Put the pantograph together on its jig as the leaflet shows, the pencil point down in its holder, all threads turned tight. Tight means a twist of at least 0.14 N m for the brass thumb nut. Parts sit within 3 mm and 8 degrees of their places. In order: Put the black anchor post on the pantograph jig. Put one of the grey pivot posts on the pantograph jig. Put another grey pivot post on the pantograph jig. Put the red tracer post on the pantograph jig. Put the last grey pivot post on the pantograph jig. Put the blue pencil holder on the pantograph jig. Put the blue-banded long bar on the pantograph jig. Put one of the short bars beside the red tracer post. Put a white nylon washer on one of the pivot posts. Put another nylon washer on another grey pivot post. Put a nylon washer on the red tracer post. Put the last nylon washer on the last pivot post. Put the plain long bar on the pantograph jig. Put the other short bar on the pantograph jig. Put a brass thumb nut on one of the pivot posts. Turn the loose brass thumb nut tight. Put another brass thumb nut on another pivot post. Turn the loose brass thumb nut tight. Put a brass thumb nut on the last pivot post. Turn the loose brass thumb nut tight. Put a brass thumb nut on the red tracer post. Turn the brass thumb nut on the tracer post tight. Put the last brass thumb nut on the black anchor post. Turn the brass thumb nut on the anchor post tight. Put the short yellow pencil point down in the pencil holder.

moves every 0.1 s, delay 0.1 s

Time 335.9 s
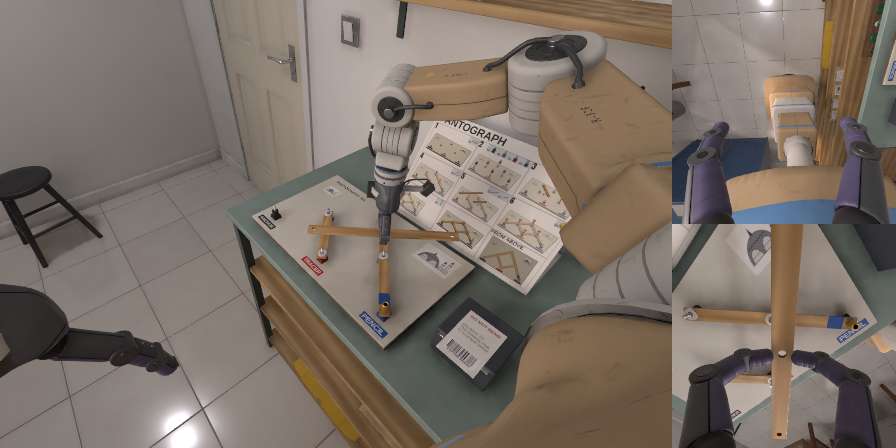C542 R523626376500600500493500400018t500481630i500515631e561535344 L446573268500600499576500565126t500575646i500426647e410497228 E460542

B543500500
B541500500
B539500500
B537500500
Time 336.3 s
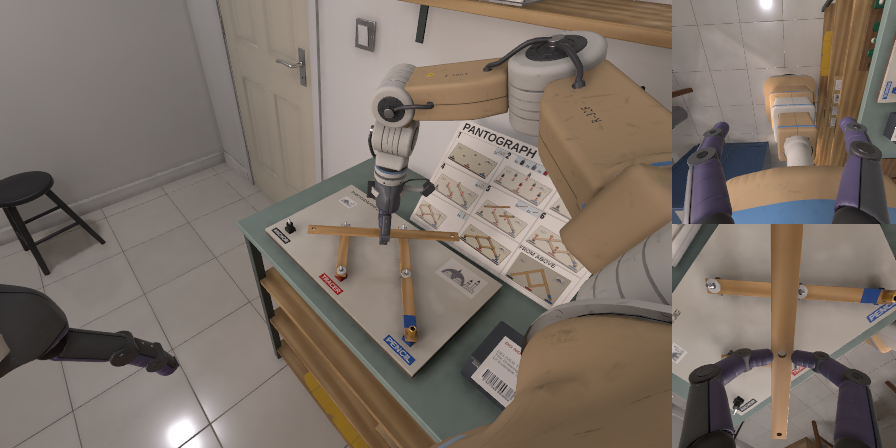C542 R523626376500600500493500400018t500481630i500515631e561535344 L446573268500600499576500565126t500575646i500426647e410497228 E460542

B535500500
B531500500
B528500500
B526500500
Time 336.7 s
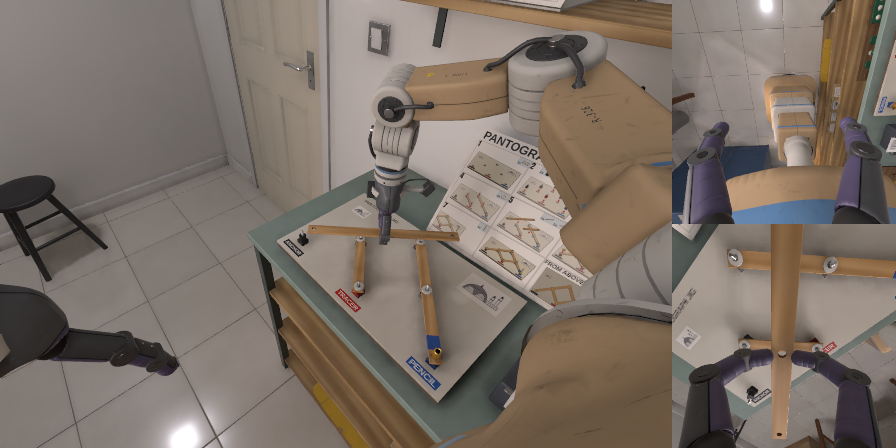C542 R523626376500600500493500400018t500481630i500515631e561535343 L446573268500600499576500565126t500575646i500426647e410497228 E460542

B524500500
B521500500
B517500500
B514500501
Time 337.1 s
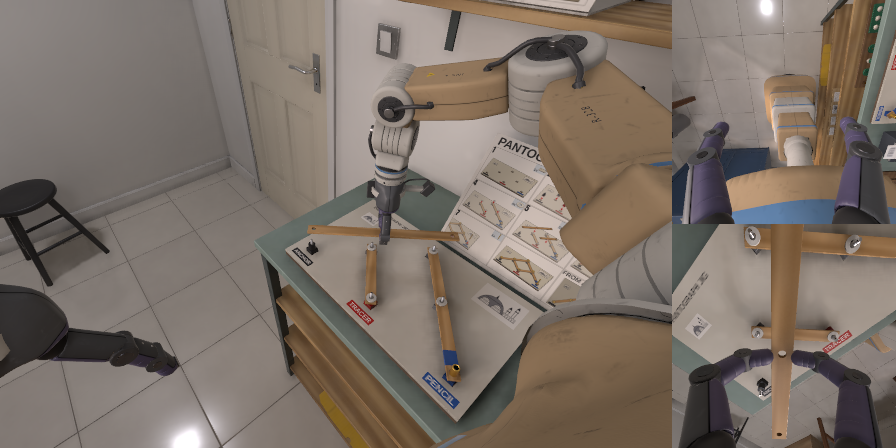C542 R523626376500600500493500400018t500481630i500515631e561535343 L446573268500600499576500565126t500575646i500426647e410497228 E460542

B511500501
B507500500
B504500499
hold
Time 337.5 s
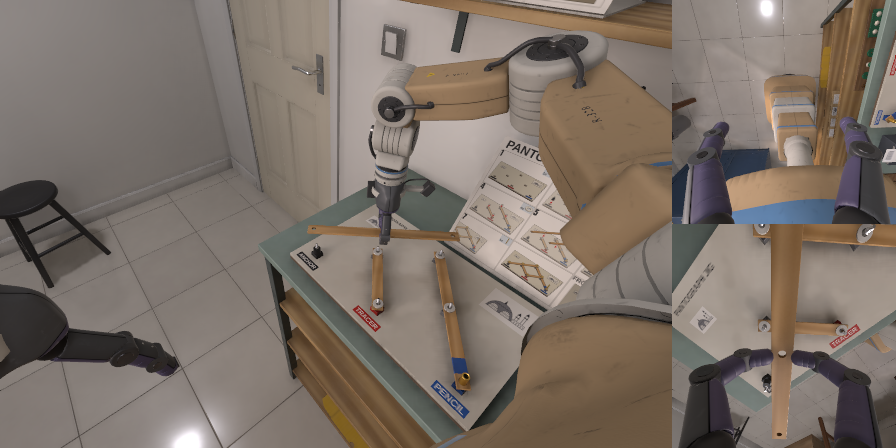C542 R523626376500600500493500400018t500481630i500515631e561535344 L446573268500600499576500565126t500575646i500426647e410497228 E460542

hold
hold
R499506499
R498515501
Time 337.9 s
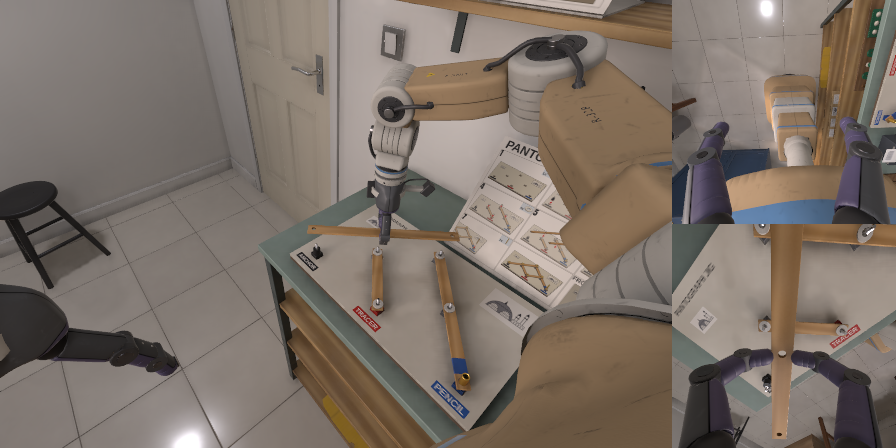C542 R523627376500600500493500400018t500481630i500515631e560535344 L446573268500600499576500565126t500575646i500426647e410497228 E460542

R498524502
R497528503
R497525502
R498518501501499500500
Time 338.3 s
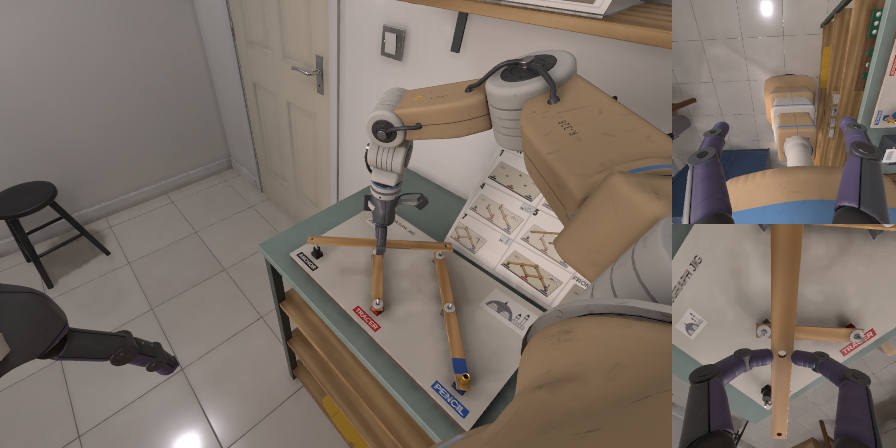C542 R522638378500600500493500400018t500481630i500515631e556542345 L446573268500600499576500565126t500575646i500426647e410497228 E460542

R499508500
hold
hold
R500498498
R500498499
